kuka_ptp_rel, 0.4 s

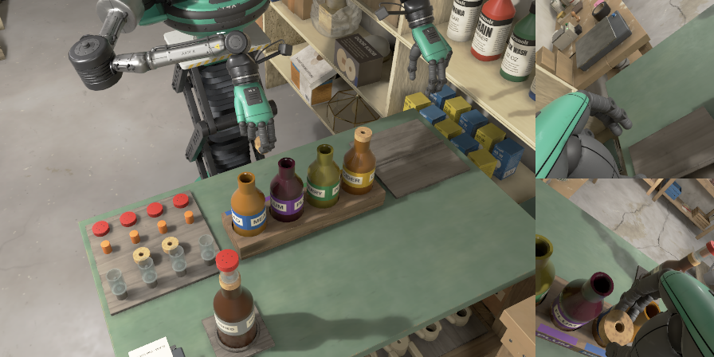R joints 82 38 -76 107 50 -89 70, 522 -92 237, -1 -1 -100, 99 -11 -1, 31, tips 15 24 124, 23 71 126, 6 69 125, -10 43 56, -22 42 51. L joints 96 76 -88 107 -110 65 -140, 521 341 257, 0 -1 -100, -100 -7 0, 53, tips 15 -13 124, 24 -80 126, 7 -81 125, -10 -40 66, -22 -40 59. Torso joints 342. Base. Camera 1367 -437 1043, -65 27 -71, 41 91 -3

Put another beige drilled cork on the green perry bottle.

R: PTP_REL {A1 3.12, A2 -14.45, A3 -0.14, A4 -17.35, A5 2.37, A6 6.62, A7 -11.86}
R: GRIP(15.7)
L: PTP_REL {A1 0.10, A2 0.01, A3 0.07, A4 0.04, A5 0.06, A6 0.13, A7 -0.02}
L: GRIP(52.7)
SET_torso({t1 -0.8})
